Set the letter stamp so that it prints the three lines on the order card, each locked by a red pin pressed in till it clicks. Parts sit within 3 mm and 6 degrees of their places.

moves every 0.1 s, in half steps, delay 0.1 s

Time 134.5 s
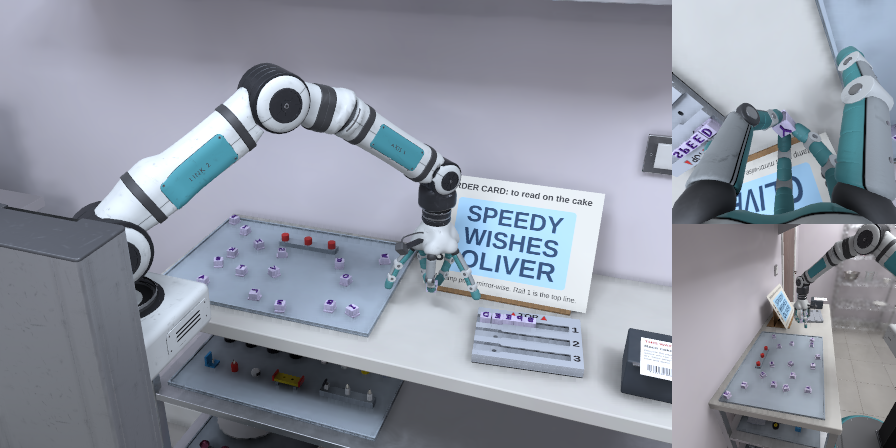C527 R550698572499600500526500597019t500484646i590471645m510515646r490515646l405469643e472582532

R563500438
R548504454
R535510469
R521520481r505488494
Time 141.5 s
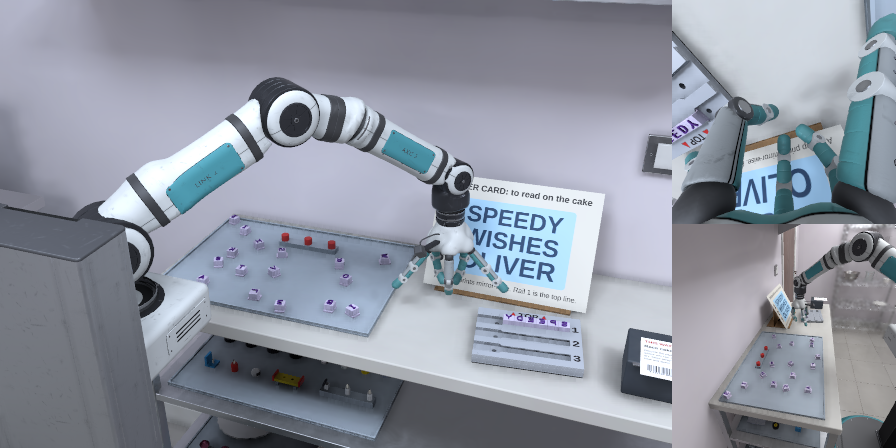C527 R554699577504600499517500599031t500476646i611464631m514519647r486519647l387464629e474587534

R390496578498492499500
R394498584498492496500
R396498588498492496500
R397498589498492499500
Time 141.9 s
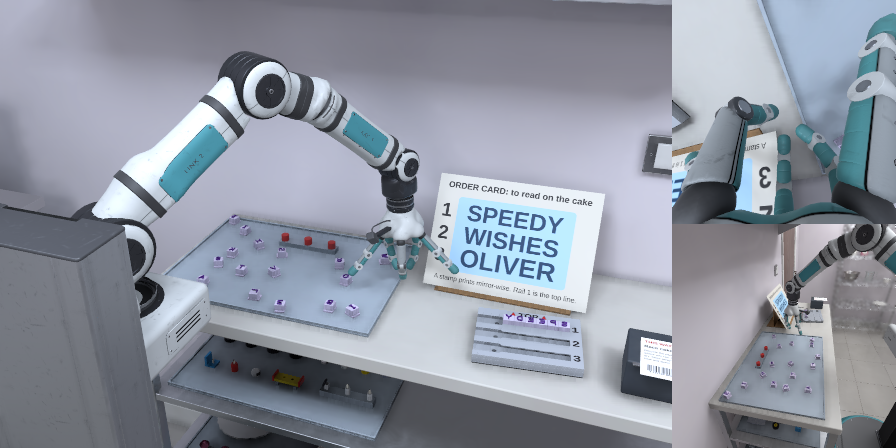C527 R531699594507600498511501599031t500476646i611464631m514519647r486519647l387464629e462578542

R399498593498492499500
R405498595500492497500
R412498596500492497500
R424498590500492497500
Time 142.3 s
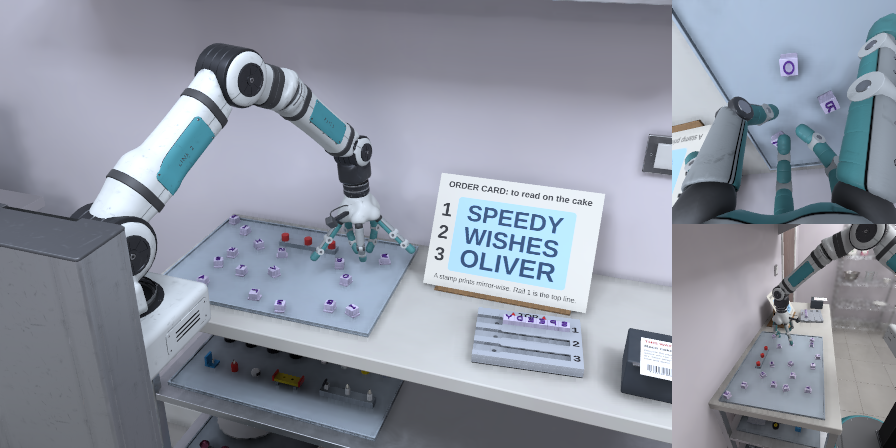C527 R509699614509600497505502600031t500476646i611464631m514519647r486519647l387464629e451577551

R438498583500492497500
R455498569500492497500
R467498553500492497500
R478502536498492499500
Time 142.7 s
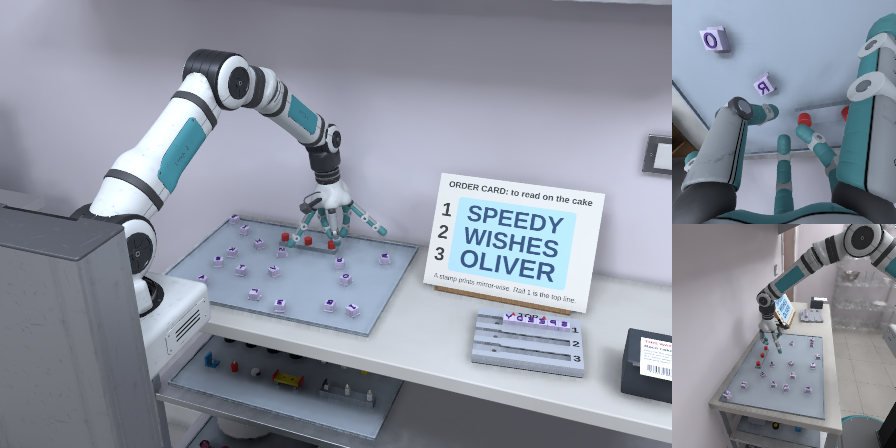C527 R496699633512599497499503600031t500476646i611464631m514519647r486519647l387464629e444582560

R488504521
R495502509500498500500
R500500500
R501500498
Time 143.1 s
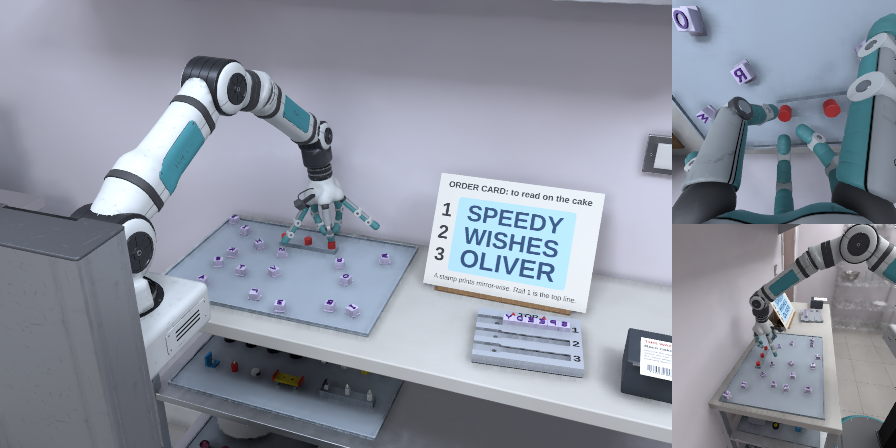C527 R492700639513599496495505600031t500476646i611464631m514519647r486519647l387464629e443585564

hold
hold
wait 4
R503500497
R504500495
